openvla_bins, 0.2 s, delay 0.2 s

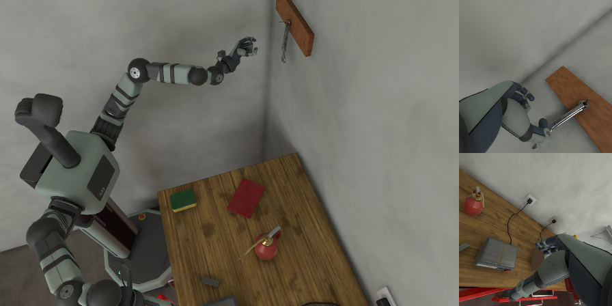R -167 413 860, 6 53 85, 97 17 -17, 81, tips 13 -10 103, 18 89 104, 3 90 105, -11 90 102. L 104 -407 1229, 96 -21 -19, 6 81 -59, 26, tips 13 -13 91, 13 -66 92, 5 -37 62, -9 -34 55. Camera 2327, -6 -53 -84

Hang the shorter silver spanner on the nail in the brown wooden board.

128 128 128 128 128 128 255 128 128 128 128 128 128 128 128 128 128 128 128 122 130 128 128 128 128 83 128 128 128 128 128 128 128 128 128 128 128 128
